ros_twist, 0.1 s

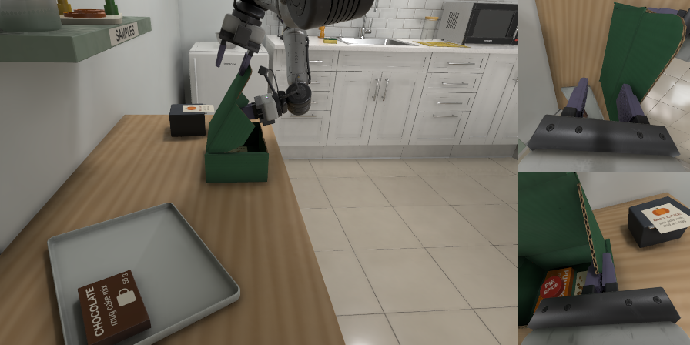R 147 -70 105, 92 28 -26, 28 -96 -2, 3. L 142 34 259, 33 11 -94, -89 -29 -35, 48. Base. Camera -95 818 402, 18 -87 -47, -98 -22 3

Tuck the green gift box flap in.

right_twist: {linear: {x: 0.000, y: 0.000, z: 0.000}, angular: {x: 0.00, y: 0.00, z: 0.00}}
right_gripper: {position: 0.004}
left_twist: {linear: {x: 0.004, y: -0.005, z: 0.001}, angular: {x: 0.00, y: 0.00, z: 0.00}}
left_gripper: {position: 0.048}
cmd_vel: {linear: {x: 0.000, y: 0.000}, angular: {z: 0.00}}
